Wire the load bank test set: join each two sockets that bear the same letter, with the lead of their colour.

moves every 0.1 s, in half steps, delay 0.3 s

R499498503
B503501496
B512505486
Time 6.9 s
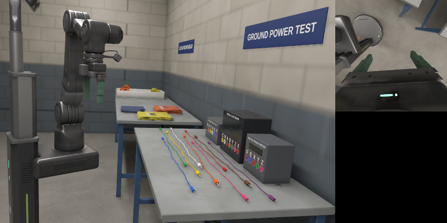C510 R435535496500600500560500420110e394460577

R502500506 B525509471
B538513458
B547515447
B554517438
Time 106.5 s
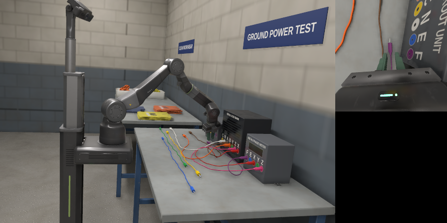C510 R579619708506591541588475541022e507503668

hold
hold
R496508506499504503500
R494518514497508505500
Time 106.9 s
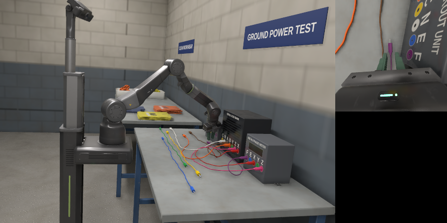C510 R579619708505591541588476542022e507503668

R495526516499508503500
R498526513498506501500
R499526511
R501522510501500502489
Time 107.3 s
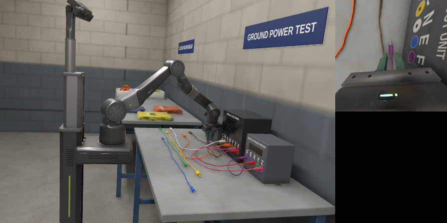C510 R578624711506592540590478538022e508505671

R502516508
R503510503499498503478
hold
R501508504
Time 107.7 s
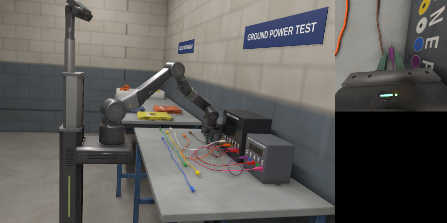C510 R578627712507591540590477536015e509508672

hold
hold
R500484494499498504500
R498464486497502505500
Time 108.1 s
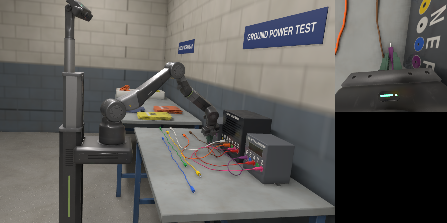C510 R578627712507591540590477536011e509508672

R493460485497516505500
R490468488499524503500
R492484494
hold
hold
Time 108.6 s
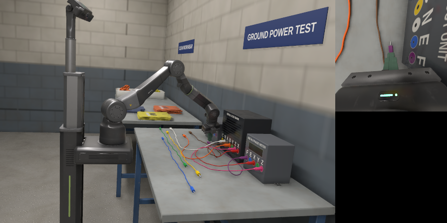C510 R577620710508592538593480529000e506502670

R497480490
R494458481500500500522
R497442472500496500500
R502446472500492500500
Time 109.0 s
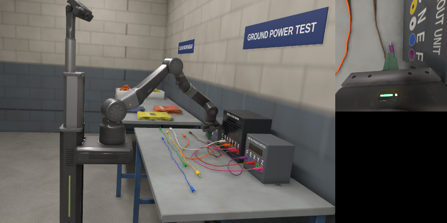C510 R577618709509592538595480526000e505501670

R506492492501490497500
R505542515501490497500
R504558524
R502542518500496500500
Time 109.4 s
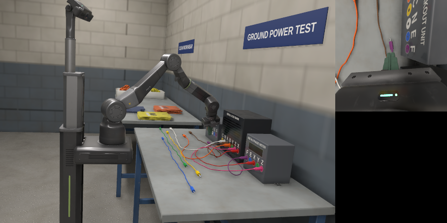C510 R577609705508592538593480529020e502496666

R498518507
hold
hold
R499498498
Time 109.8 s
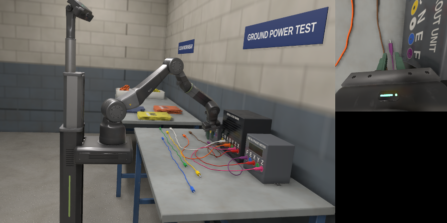C510 R578619709506592539592479534022e506503669

hold
hold
R501518508
R502534518500498500500
R500538519
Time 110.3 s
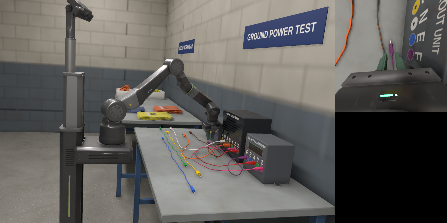C510 R578619709507592539592479534022e506503669

R502530514502500499488
R503524510
R504512507499498503478
hold
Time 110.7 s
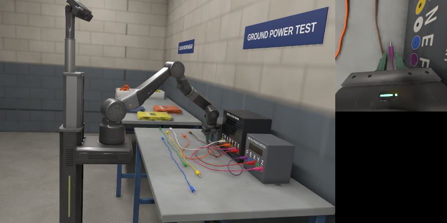C510 R578627712508591540592477533022e509507672

hold
hold
R499484496497498505500
R496462487497500505500
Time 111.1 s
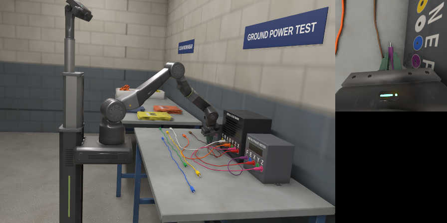C510 R578627712509591540592477533012e509508672

R493454483497514505500
R489460487497530505500
R489470491497536505500
R490476495497536505500
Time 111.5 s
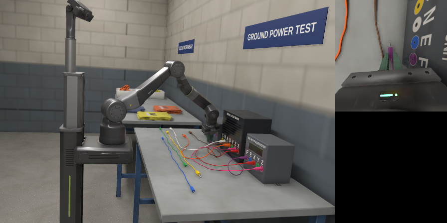C510 R578621711508592539594480529012e507503671

R492478494499536504500
R492480494499538503500
R491480492499538503500
R490480495499536504500
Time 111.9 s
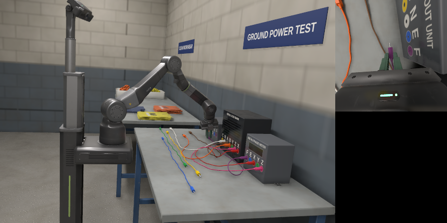C510 R576616709515593534599484499012e502498671

R492480494502536506500
R492480494501538504500
R490482495501538504500
R490480495501536504500
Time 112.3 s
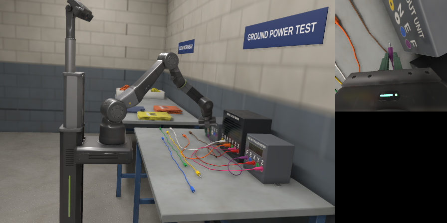C510 R574612708520593529596487476012e497494671

R490482495501536504500
R489482497501538504500
R487482500501538504500
R487486504503538503500
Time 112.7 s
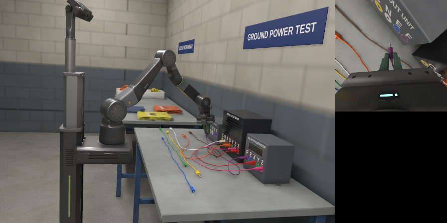C510 R572608707526594523584490447012e493490672

R488492508503536503500
R493498511503536503500
R502504512503538503500
R509510510505538503500
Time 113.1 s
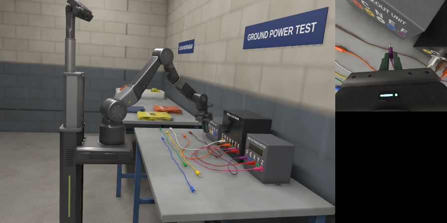C510 R570606709528594518569493428012e489488674

R513512506505538503500
R513514502504536501500
R517514501504536501500
R520514502504534501500
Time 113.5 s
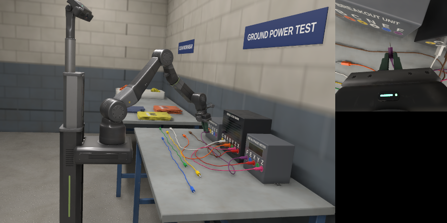C510 R572608711530595512546496411012e490491677

R522516503503526501500
R524518503502516499500
R515512500
hold
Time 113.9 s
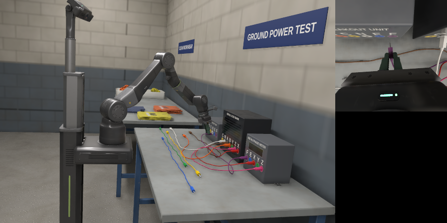C510 R576612712532595507524499403012e494496680

R497498497500500500500
hold
R499498498
hold
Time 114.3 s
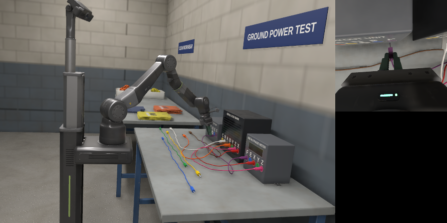C510 R578613712532594506520499402012e495498681

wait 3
R503494497501502497500
R509490495503504497500
R516492497501504497500
R523496501501504497500
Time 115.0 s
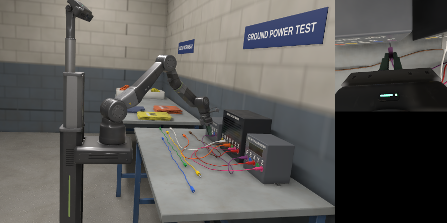C510 R579613712532594506520499402012e495498681

R529498505
R529498505
R524498503
hold
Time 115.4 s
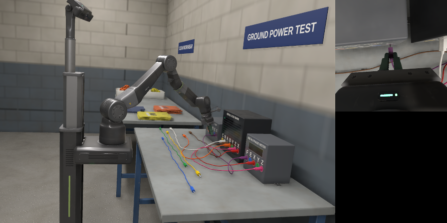C510 R582612712534594506517500402012e497499681

hold
R509496501
R499496498
R497496499
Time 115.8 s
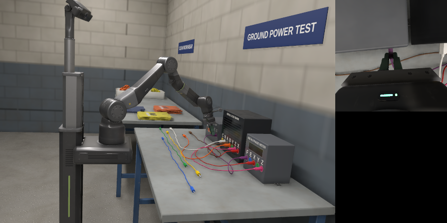C510 R583613712532595505518500402012e498501681

R497496497501500497510
hold
hold
hold
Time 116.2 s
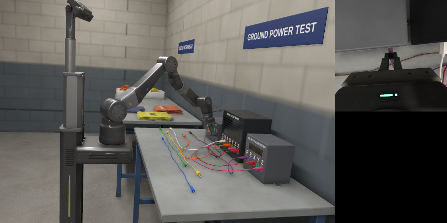C510 R583613712534594506517500402012e497499680

hold
hold
hold
hold
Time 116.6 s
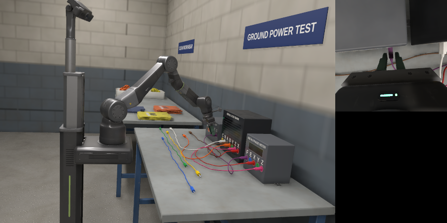C510 R583612712534594506518500402022e497499680

R489476497
R475454495500498500503
R460448494500484500500
R451460497500472500500
R454476506500466500500
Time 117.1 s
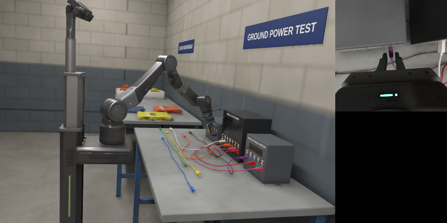C510 R580606712534594507520500402022e494495679

R459488515500462500500
R463496522500462500500
R466496524500462500500
R466500524500462500500
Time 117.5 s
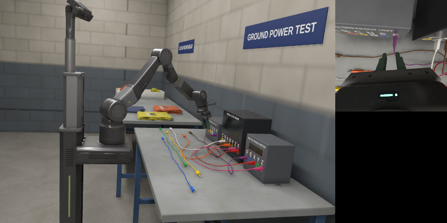C510 R571602713532594514541500409025e488488676

R466500526500464500500
R466500526500464500500
R466500526500462500500
R468502525500462500500
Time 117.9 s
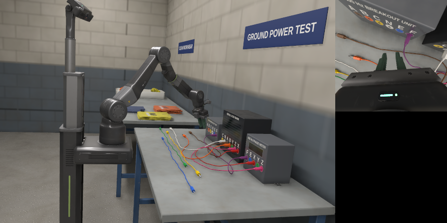C510 R564602719527594523565500424025e485486676

R469502527500464500500
R469502527501464502500
R469504527499462503500
R468506525500462500500
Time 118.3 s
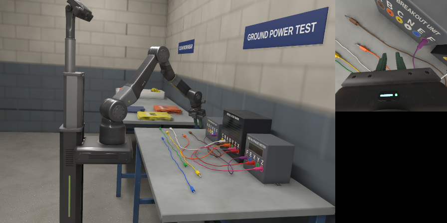C510 R558603726520594529583499445025e484486677

R468508525500462500500
R468508525500462500500
R470512524500464500500
R472514524500464500500
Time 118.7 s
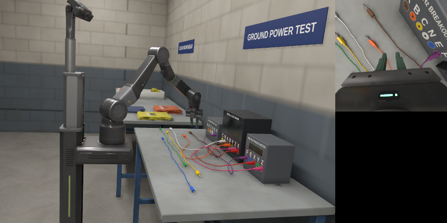C510 R551604732510594533596500471025e483487679

R474516523500462500500
R473518521500462500500
R475522521500464500500
R478530522500464500500
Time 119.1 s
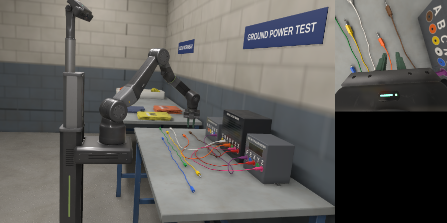C510 R545608738501594534600500498025e484490683

R480540521500466500500
R487542517500476500500
R491540511500488500500
R496524506
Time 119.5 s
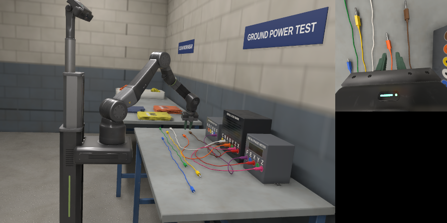C510 R541615743492594533597500525025e487496688

hold
R497498499502500499500
hold
hold
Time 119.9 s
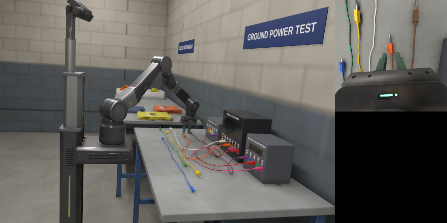C510 R540621745490594532595500530025e489500691

R497516503501500502500
R494532508
R495536510
R495528510
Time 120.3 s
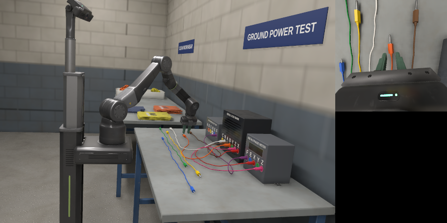C510 R539623745489594533595500531025e489501691

R496516506
hold
hold
R499498496502500499475
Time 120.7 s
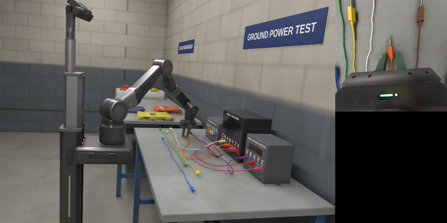C510 R539629748489594533595500531025e491505694

hold
hold
hold
hold
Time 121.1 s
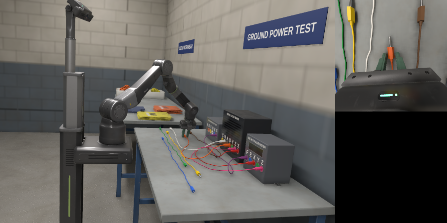C510 R539629747489594533595500531017e491505694

hold
R501474491
R503452484500502500500
R503444484500516500500
R503452491498530501500
R504460494500536500500
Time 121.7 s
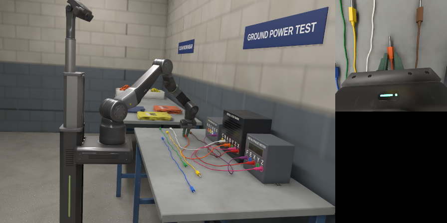C510 R539622746490594534596500529017e489502692

R504468494500536500500
R502472493500536500500
R503472497500536500500
R505472496500536500500
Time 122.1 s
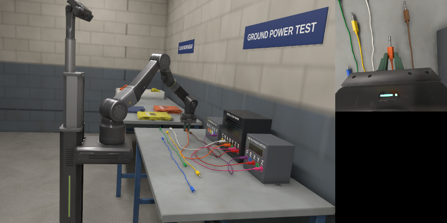C510 R540615745498594535600500506017e485495688

R507472496500536500500
R510474497500536500500
R515474500499536498500
R519478500499536498500
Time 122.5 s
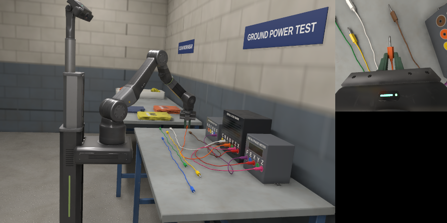C510 R542610744507594534598500479017e481490687

R521482502500536500500
R524488503500538500500
R527494504500538500500
R527498504502536499500
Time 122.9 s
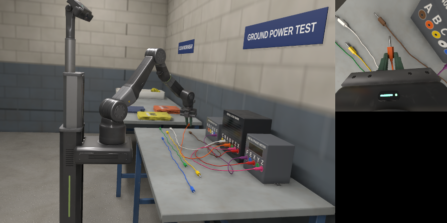C510 R546605745516594530588500453017e479489687

R527500504502536499500
R524502503500536500500
R524506503499536498500
R524510503499536498500
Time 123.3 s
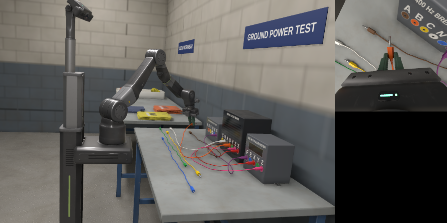C510 R553605746525594524570500428017e479491689

R524510503500538500500
R523510501500538500500
R521512500502536499500
R523514501502536499500
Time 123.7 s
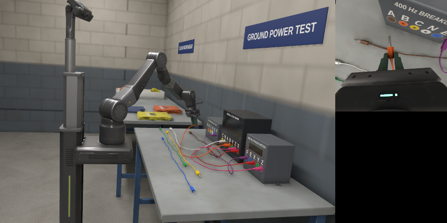C510 R558607747530594517550500414017e481496693

R525518500500534500500
R526522502500524500500
R526522502499514498500
R517514501
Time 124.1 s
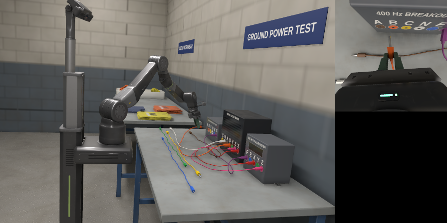C510 R563611747533594509526500403017e484501697

hold
hold
hold
R506498500503500501500
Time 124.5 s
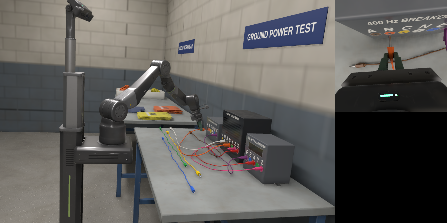C510 R567614748534594506520499402017e487506699

R515496501
R521496502
R526498502500502500500
R529498505
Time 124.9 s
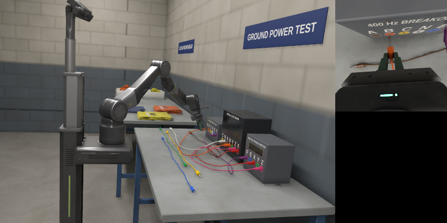C510 R569614748533594507519500402017e488507698

R531498505
R533498504
R536498507
R527498506
